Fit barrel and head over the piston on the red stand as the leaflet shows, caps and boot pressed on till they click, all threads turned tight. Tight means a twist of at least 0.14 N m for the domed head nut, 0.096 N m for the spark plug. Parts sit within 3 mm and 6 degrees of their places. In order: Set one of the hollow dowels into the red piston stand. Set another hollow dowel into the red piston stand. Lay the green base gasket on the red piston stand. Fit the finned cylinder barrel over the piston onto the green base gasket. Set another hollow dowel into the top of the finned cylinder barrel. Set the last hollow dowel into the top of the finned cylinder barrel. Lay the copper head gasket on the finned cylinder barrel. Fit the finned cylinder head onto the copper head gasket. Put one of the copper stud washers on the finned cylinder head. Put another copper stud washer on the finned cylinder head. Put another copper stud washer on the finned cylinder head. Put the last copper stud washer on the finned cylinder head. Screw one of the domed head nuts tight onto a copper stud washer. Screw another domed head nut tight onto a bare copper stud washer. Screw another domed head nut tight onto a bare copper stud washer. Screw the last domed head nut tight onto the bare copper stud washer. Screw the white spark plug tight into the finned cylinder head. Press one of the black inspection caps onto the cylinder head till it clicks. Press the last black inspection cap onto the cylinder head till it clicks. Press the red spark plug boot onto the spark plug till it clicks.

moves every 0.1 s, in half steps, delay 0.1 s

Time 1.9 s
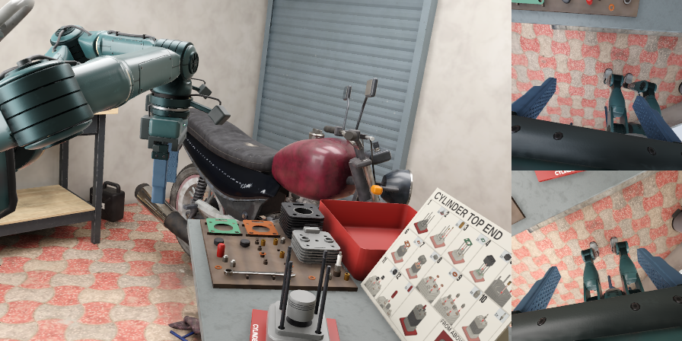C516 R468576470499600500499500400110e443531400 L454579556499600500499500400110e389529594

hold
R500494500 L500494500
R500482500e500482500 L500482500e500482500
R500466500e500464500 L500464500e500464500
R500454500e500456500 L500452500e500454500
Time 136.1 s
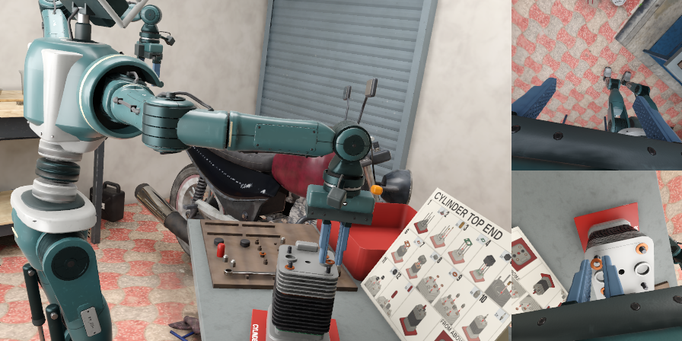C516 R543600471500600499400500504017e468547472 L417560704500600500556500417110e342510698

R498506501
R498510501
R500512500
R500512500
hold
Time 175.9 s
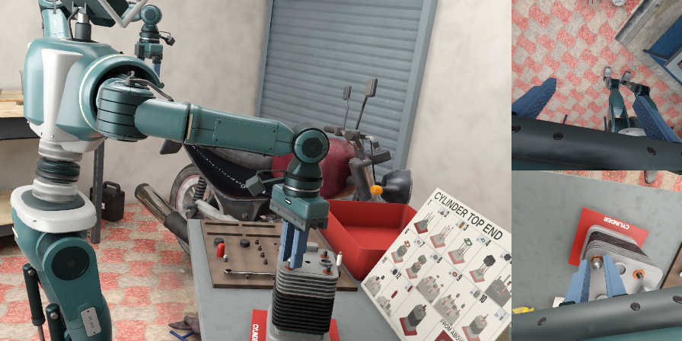C516 R526603472500600500432500574020e451543467 L417560704499600500556500417110e342511698

R500500500500386500500e500506500
R500500500500386500500
R500500500500386500500
R500500500500384500500e502508499
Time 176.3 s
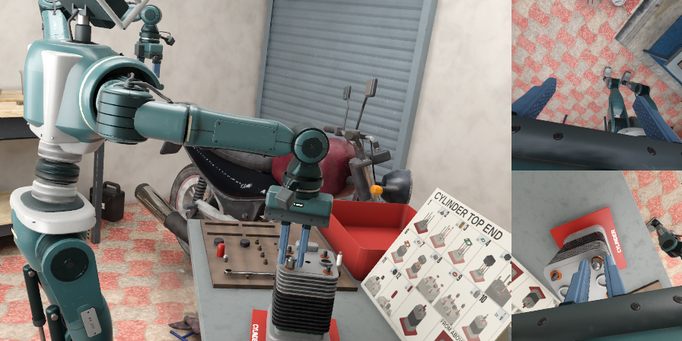C516 R526603472500600500400500496020e451544467 L417560704500600500556500417110e342511698

R500500500500384500500
R503502500500384500500
R500502500500386500500e500504500
R500500500499392498500
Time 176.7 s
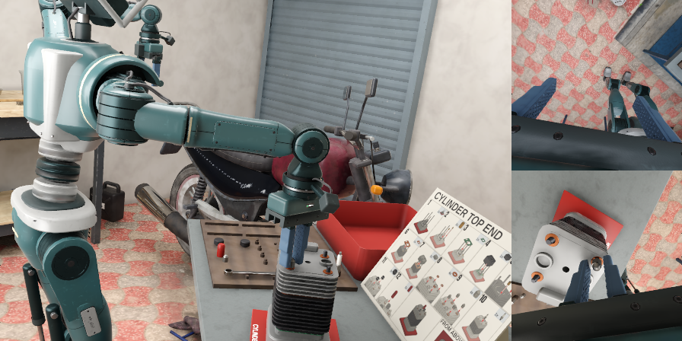C516 R526603472500600500431500427020e451544467 L417560704499600500556500417110e342510698

R500500500499434498500
R500500500500476500500
hold
hold
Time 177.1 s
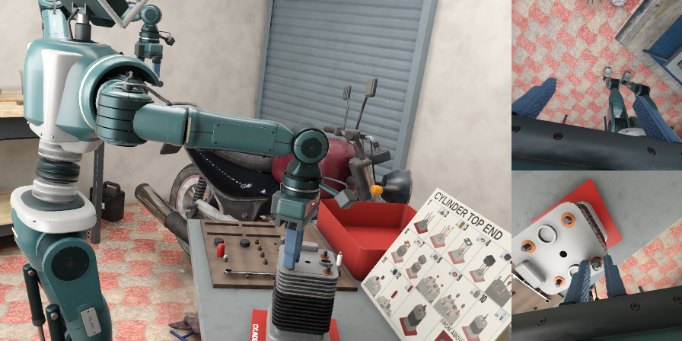C516 R526603472500600500466500406020e451545466 L417560704500600500556500417110e342511698

R500500500500504500480
R500498500500516500500
R500498500500554500500
R500500500500594500500e497502500
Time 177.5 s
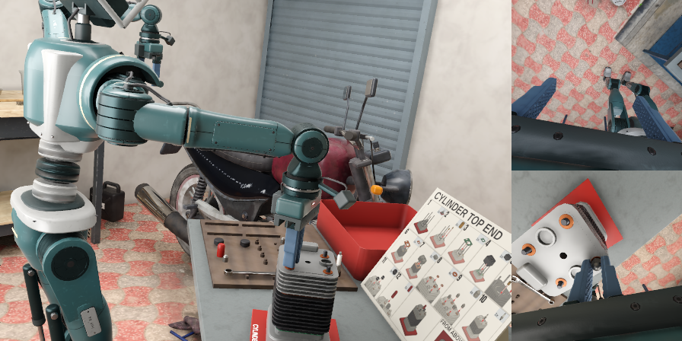C516 R526603472500600500456500410013e451545467 L417560704499600500556500417110e342511698

R500500500500612500500
R500500500501614502500
R500500500500614500500e500500500
R500500500500614500500
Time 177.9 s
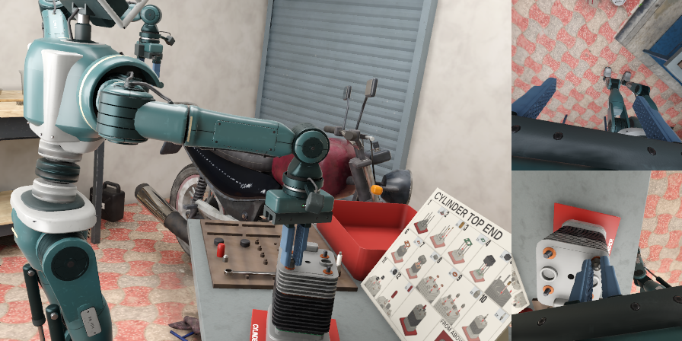C516 R526603471500600500402500482012e451544467 L417560704500600500556500417110e342511698

R500500500502614499500
R500500500502614499500e500496500
R500500500500616500500
R500500500500616500500e500500500
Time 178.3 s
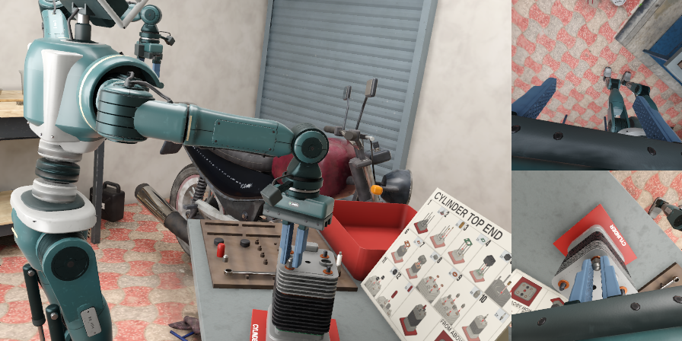C516 R526603472500600500416500554012e451544467 L417560704500600500556500417110e342511698

R500500500500616500500
R500500500500614500500e500498500
R500500500500614500500
R502500499500614500500e500500500
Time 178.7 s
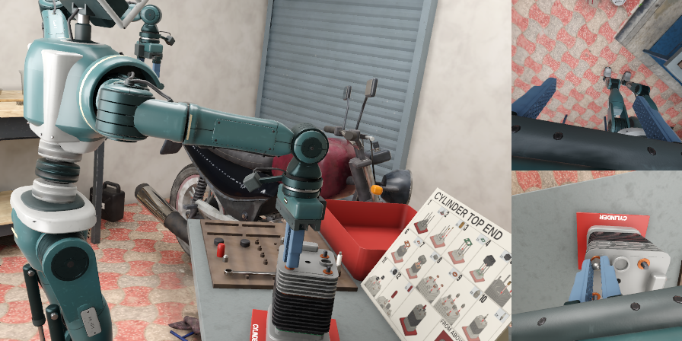C516 R526604472500600500498500600012e451543467 L417560704500600500556500417110e342511698

R502500499500616500500
R502500499500614500500
R502500499500614500500e500500500
R502498499500614500500
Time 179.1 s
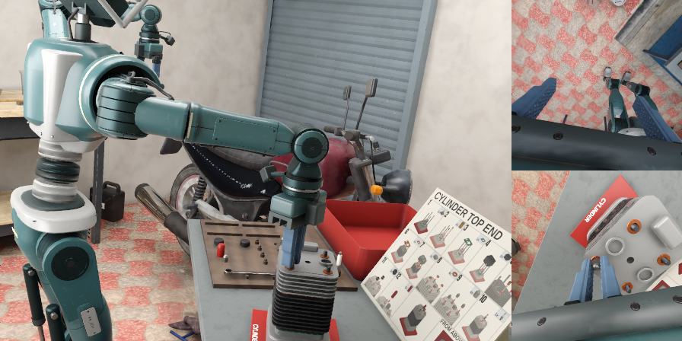C516 R526604472500600500575500567012e451542467 L417560704500600500556500417110e342510698

R502498499500616500500
R502498499500616500500e498496501
R502500499500616500500
R502500499500610500500e500500500
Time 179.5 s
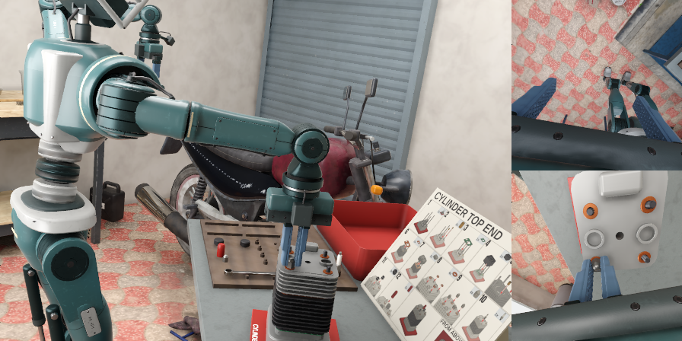C516 R526604472500600500599500487014e451541467 L417560704499600500556500417110e342511698

R500500500500476500500 L500500500
hold
hold
hold
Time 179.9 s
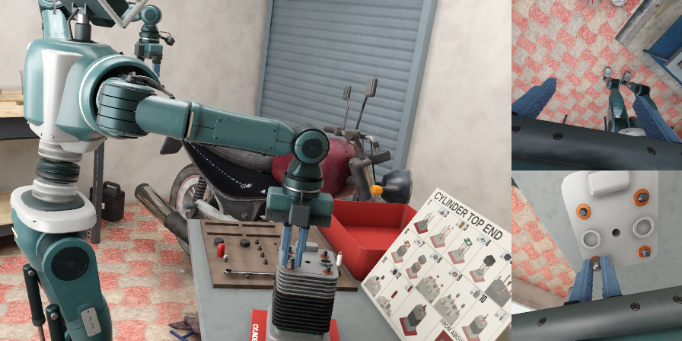C516 R526604472500600500600500498013e451541467 L417560704500600500556500417110e342511698

hold
R500500500500508500500
R502500499500514500500
hold
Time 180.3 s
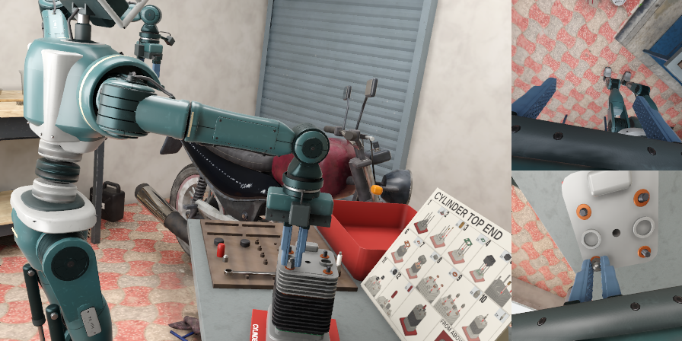C516 R526604472499600500600501495013e451541467 L417560704500600500556500417110e342511698

hold
R502500499500504500511
hold
hold
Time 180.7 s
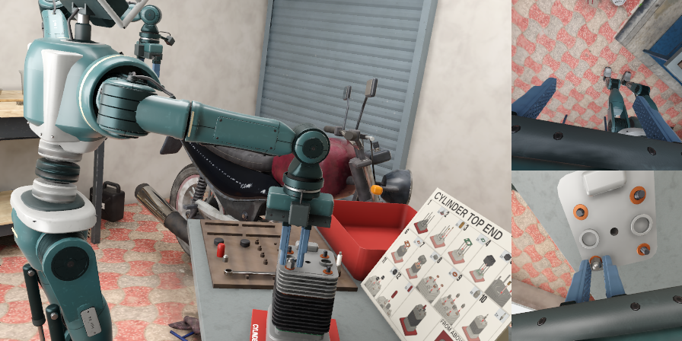C516 R527604471499600500600501491024e452541467 L417560704500600500556500417110e342511698

hold
R498498501
R501482504
R502466513500496500500
R504468549499478498500
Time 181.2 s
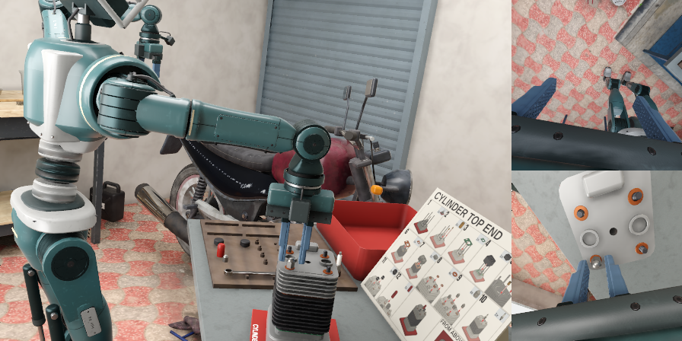C516 R527600473499600500600501492024e452541467 L417560704500600500556500417110e342511698

R507480587500458500500e515506504
R510494607500448500500e526514505
R511506612500448500500
R511516612500448500500
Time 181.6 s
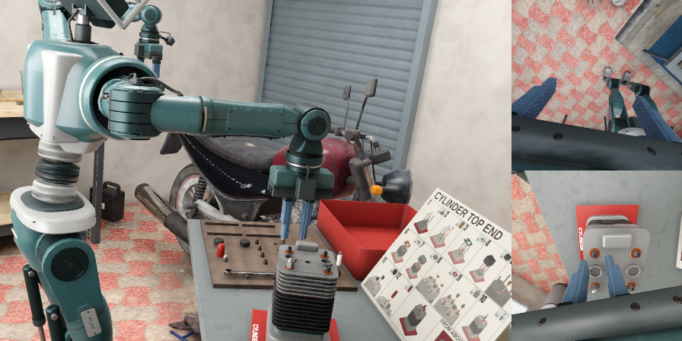C516 R528598494500600499596500527024e457543468 L417560704500600500556500417110e342511698

R509524613500448500500 L500502500
R511530612500448500500
R511534609501450502500
R511538609501450502500
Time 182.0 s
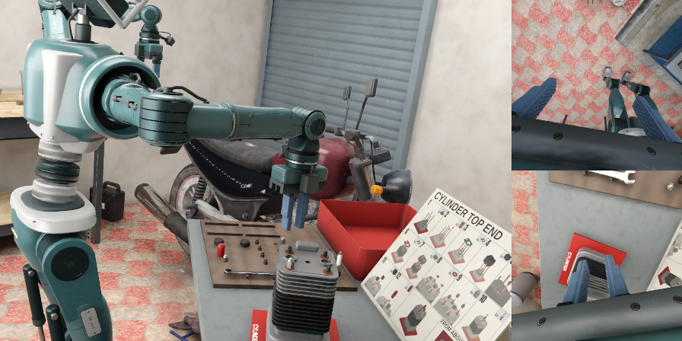C516 R530603516500600499581500559024e467545472 L417560704499600500556500417110e342511698

R510540607502450499500
R511540609502450499500
R510540607500452500500
R510540607500450500500
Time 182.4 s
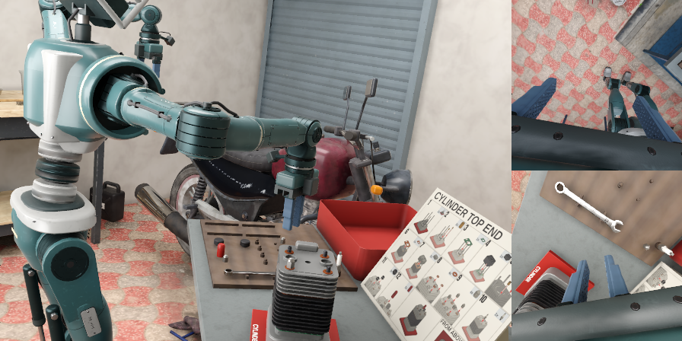C516 R532613543500600500549501587024e485552484 L417560704499600500556500417110e342511698

R511540609500450500500
R510540607500450500500
R508540608502450499500e555530581
R510542607502452499500e549526583
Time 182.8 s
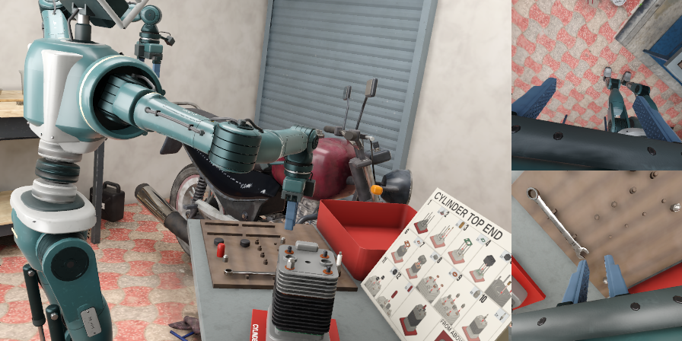C516 R534622567499600500513500599024e499560501 L417560704499600500556500417110e342511698

R511542606502452499500
R510542607500450500500
R509544606500450500500
R508542598502452499500
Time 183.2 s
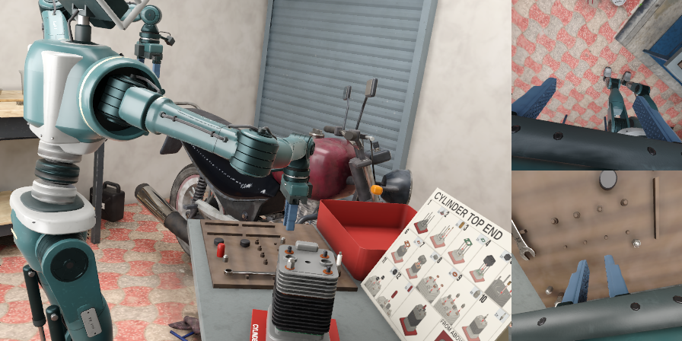C516 R536630588499600499480500598024e506565516 L417560704500600500556500417110e342511698

R508538584502456499500
R506532558502472499500
R504524532
hold
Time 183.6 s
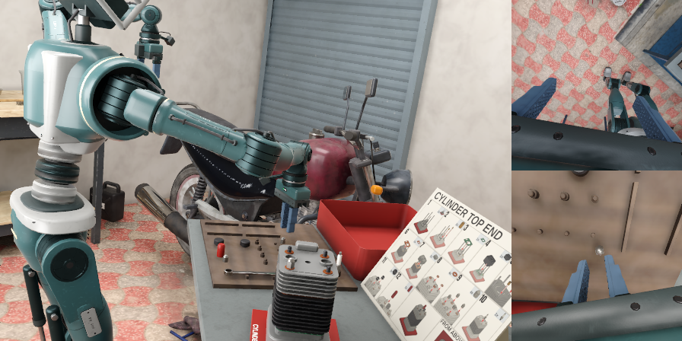C516 R537639604499600500455500589024e509571535 L417560704499600500556500417110e342511698

R501502502499500498500
hold
R500500500500500500500
R500502500
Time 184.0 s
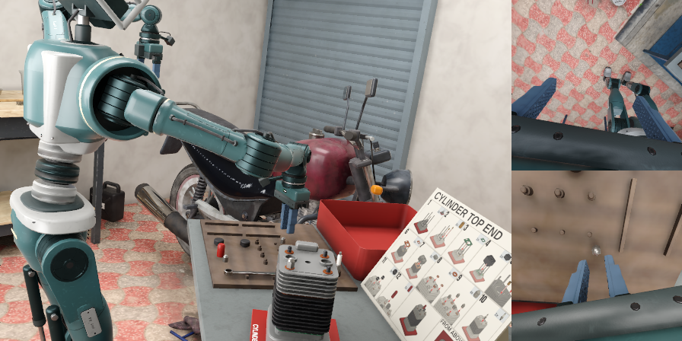C516 R537639604500600500454500589024e509571536 L417560704500600500556500417110e342511698

R498514501501504502500
R496528501500508500500
R497532500
R499526498
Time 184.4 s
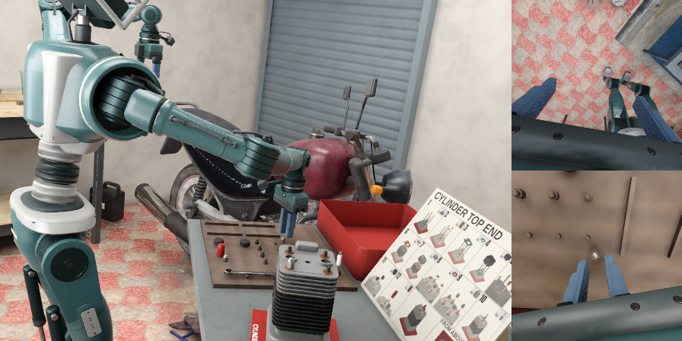C516 R536644604500600500458500591024e508573536 L417560704499600500556500417110e342511698

R500516500
hold
hold
hold
R500500500502500499476
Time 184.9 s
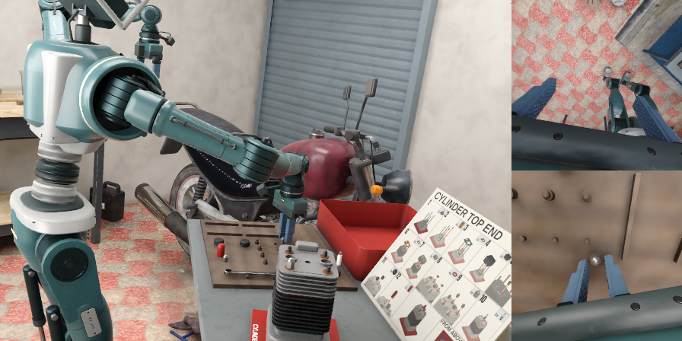C516 R536646604500600500458500591024e508574537 L417560704500600500556500417110e342511698

hold
hold
hold
hold
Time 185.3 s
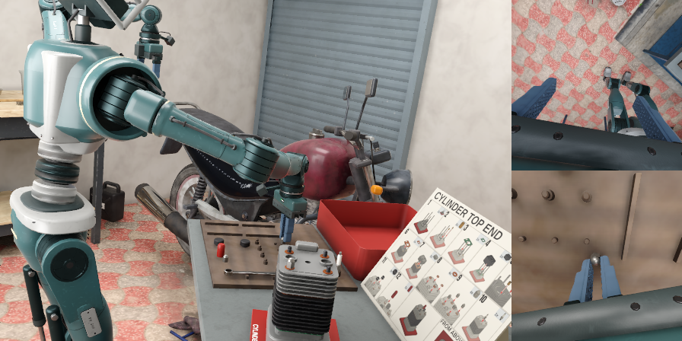C516 R536646604500600500458500591012e508574536 L417560704500600500556500417110e342511698

hold
R499490496
R500474490
R502460469500496500500
R504450438500490503500
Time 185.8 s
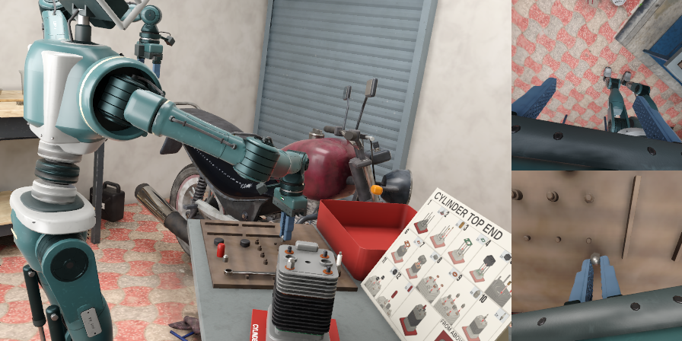C516 R536642603501600500457500590012e508572532 L417560704499600500556500417110e342511698

R505446412500486503500
R506446401500486500500
R505450399500486500500
R507452398498484501500
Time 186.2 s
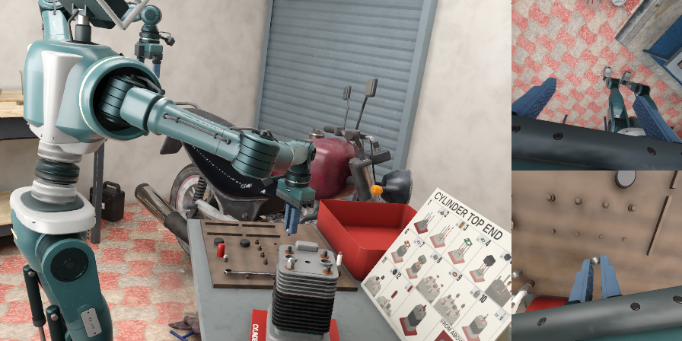C516 R538631583500600501449500586012e505565513 L417560704500600500556500417110e342511698

R507454398498484501500
R507454398500486500500
R507456398500486500500
R507456395498484501500
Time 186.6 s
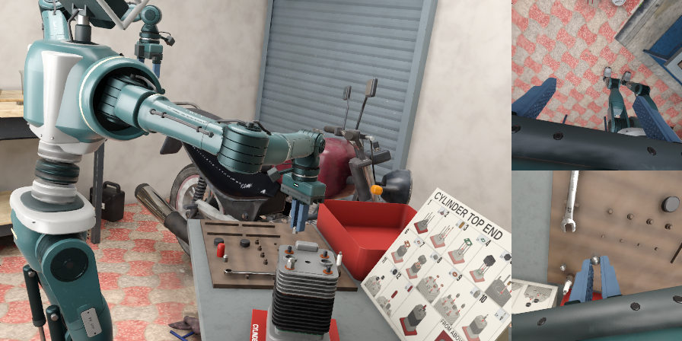C516 R540620561500600501439500579012e496558496 L417560704500600500556500417110e342511698

R505458396498484501500
R507458395500486500500
R505458396500486500500
R507458395500484500500
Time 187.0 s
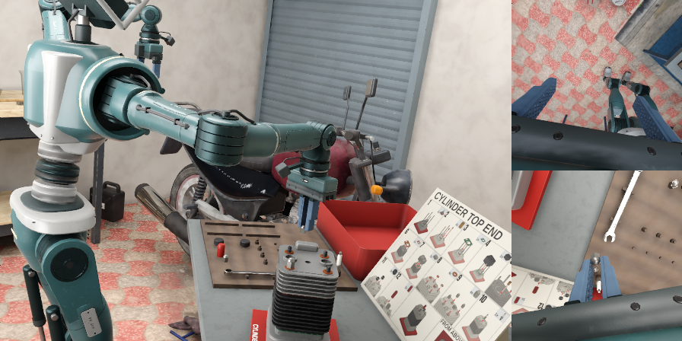C516 R541611538500600501430500572012e485552484 L417560704500600500556500417110e342511698

R507458395498484501500
R507458395498486501500
R505462396500484500500
R506464394500482500500
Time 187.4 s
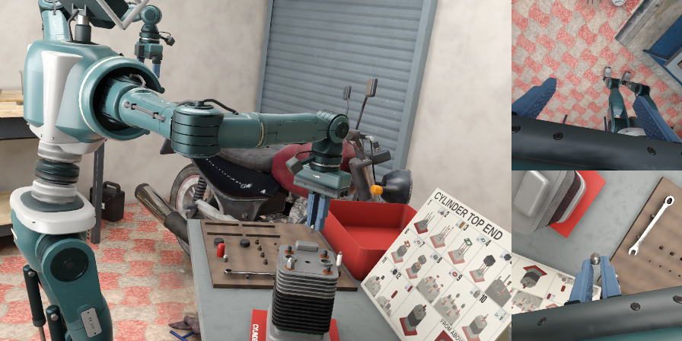C516 R543603518500600500423499564012e478549478 L417560704500600500556500417110e342511698

R507472398500484500500
R507486405500486500500
R504502425497490500500
R503514453497494500500e494502495
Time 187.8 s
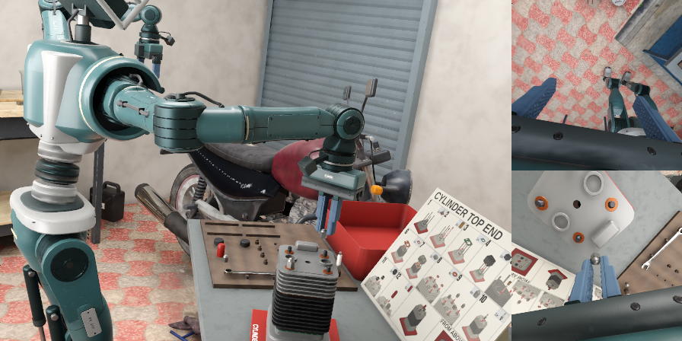C516 R544597493499600501416499554012e471546474 L417560704500600500556500417110e342511698

R502514479e495508496
hold
R500502500
hold
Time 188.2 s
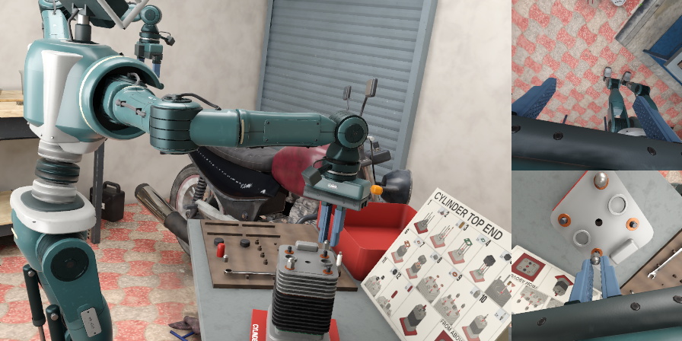C516 R545599489500600500415500552012e471547474 L417560704500600500556500417110e342511698

hold
R501504504
R501510504
R500512503
R500512503
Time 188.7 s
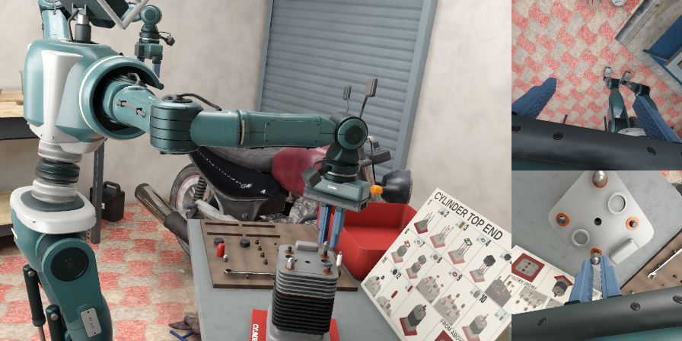C516 R545600489500600500415500552012e471547474 L417560704499600500556500417110e342511698

R500510500
R500506500
R500504500
hold
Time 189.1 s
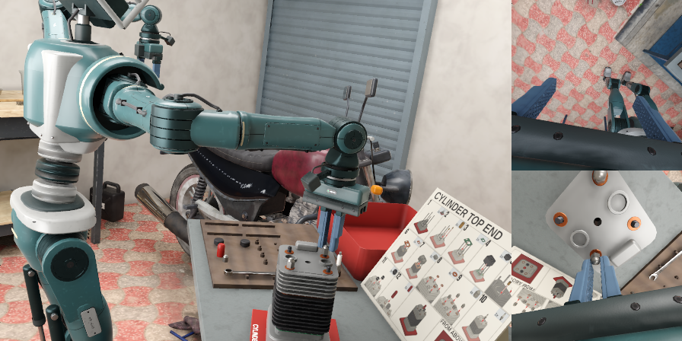C516 R545602489500600500415500552012e471547474 L416560704500600500556500417110e342511698

hold
R502504499500546500500
R502504496500592500500
R502504496500606500500
R501504494500608500500
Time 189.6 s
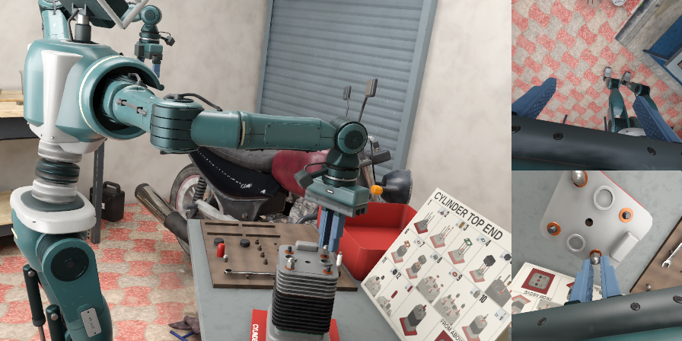C516 R545602489500600500445500583012e471547474 L417561704500600500556500417110e342511698

R499504496501610502500
R499504496501610502500
R496504495500610500500
R496504495500610500500e495502496
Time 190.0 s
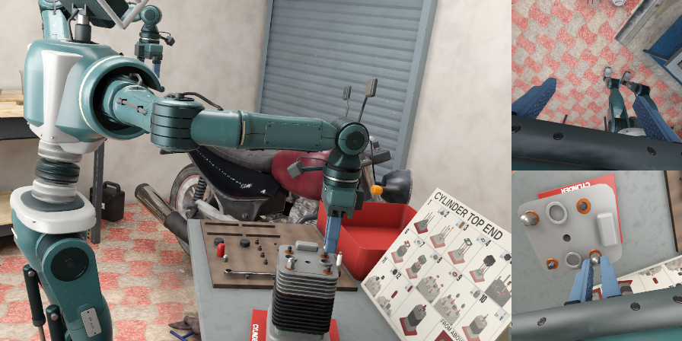C516 R545602488500600500523500597012e471546474 L417560704500600500556500417110e342511698

R495504496501610502500
R494504499501608502500
R494504499501610502500
R493504500501608502500
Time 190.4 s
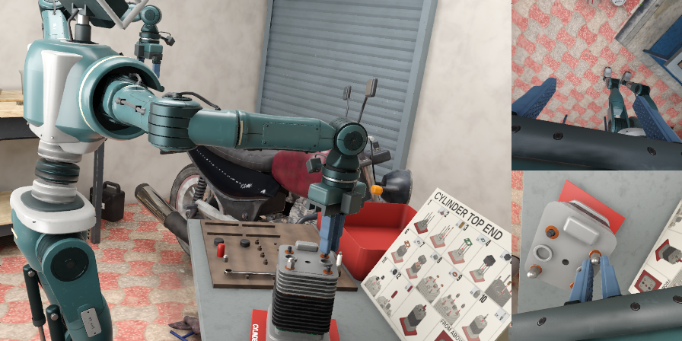C516 R545602487501600500587500550012e470546473 L417560704500600500556500417110e342511698

R494504502501610502500e498506497
R494504502501604502500
R497504502501564502500
hold
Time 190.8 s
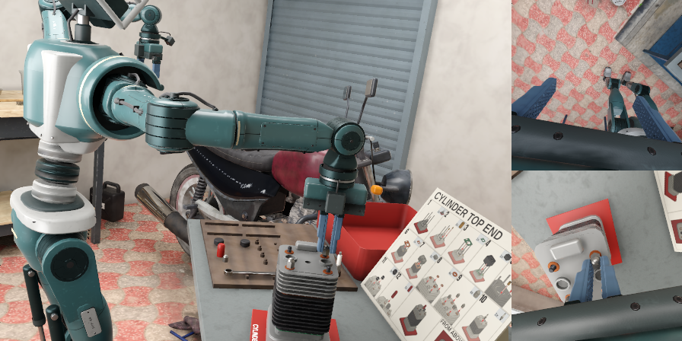C516 R544602486500600500597500476012e469547473 L416560704500600500556500417110e342511698

R500504503
hold
R500504503500494500510
R502506503500454500507
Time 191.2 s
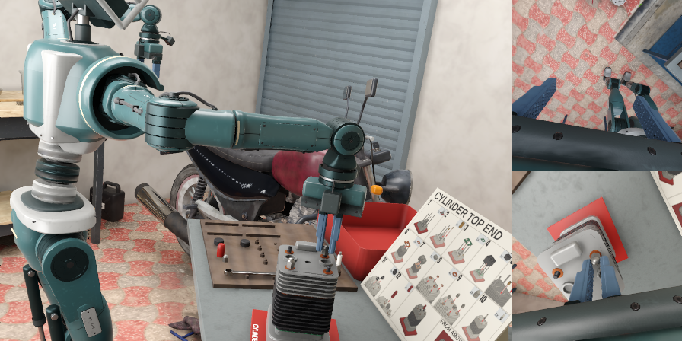C516 R543602486500600500596500473012e469547473 L417560704500600500556500417110e342511698

R504506502501412502500
R506502501500394500500
R506500501500390500500
R505500504500388500500
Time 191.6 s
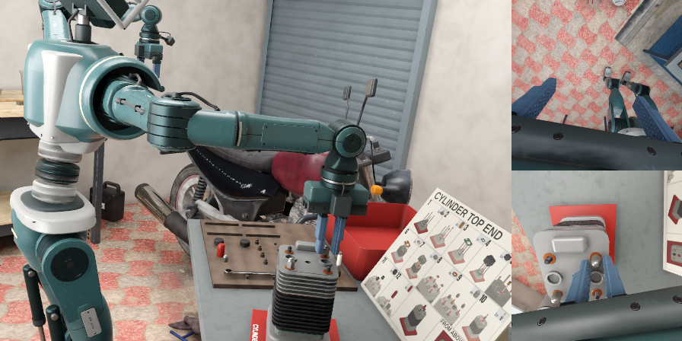C516 R544603487500600500593500536019e470547474 L417560704500600500556500417110e342511698

R505500504500388500500
R502498503499390498500
R501500504499390498500e502504499
R501500504500390500500
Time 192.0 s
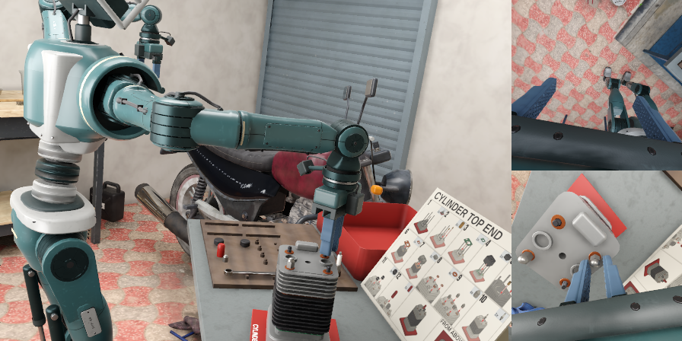C516 R545603488500600500535500594019e471547474 L417560704500600500556500417110e342511698

R502500506500398500500
R500500503500436500500
hold
R500500500
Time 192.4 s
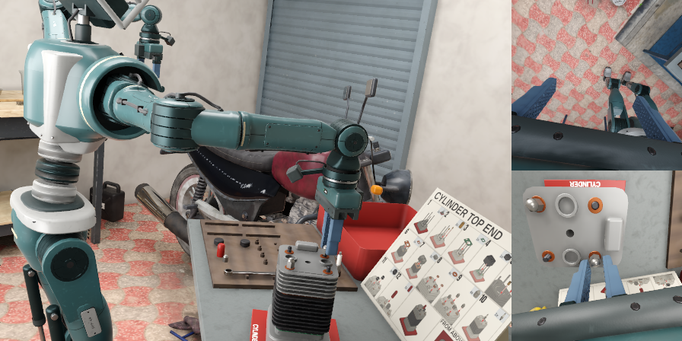C516 R545603488500600500477500597019e471547474 L417560704499600500556500417110e342511698

R500500500500500500500
hold
R500500500500500500481
R500500500500504500500
R502500499500516500500
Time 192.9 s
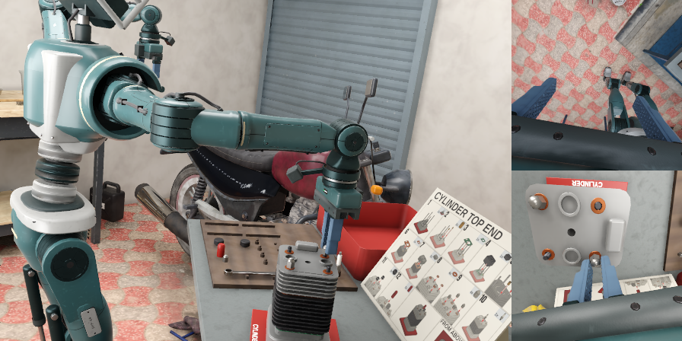C516 R545603488500600500477500597013e471547474 L417560704500600500556500417110e342511698

R502500499500552500500
R500500497500588500500
R499500496502604499500
R498500497502608499500e496506495
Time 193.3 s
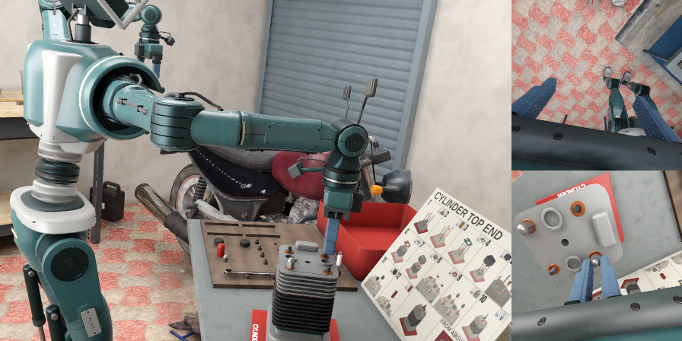C516 R545603488500600500533500594012e471546474 L417560704500600500556500417110e342511698

R498500497500608500500
R496500498501608502500
R496500498501608502500
R494500499501610502500
